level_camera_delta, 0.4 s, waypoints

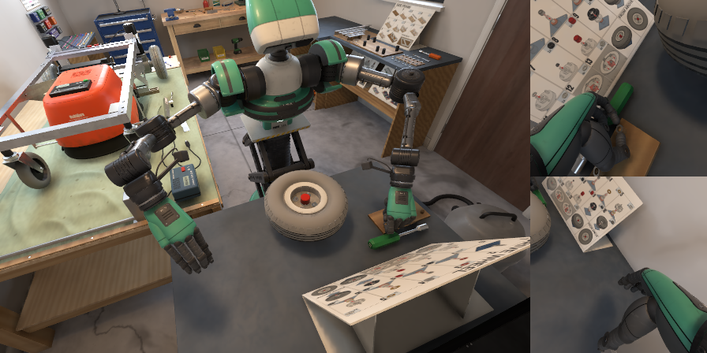R -202 496 304, 0 100 0, 74 0 -68, 95, tips 15 -8 124, 21 102 126, 4 102 125, -12 103 122, -27 100 104. L 334 674 457, 0 100 -1, 21 1 98, 7, tips 18 -30 107, 19 -61 108, 6 -44 65, -10 -41 58, -21 -41 52. Base. Camera 690, -5 69 73, 100 7 0

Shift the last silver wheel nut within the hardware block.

R500500500500500500501t500499500i500501499m500500500l500501499 L500498500500500500501t500500499i499497500m500501508r500500505l500501505 B500500500
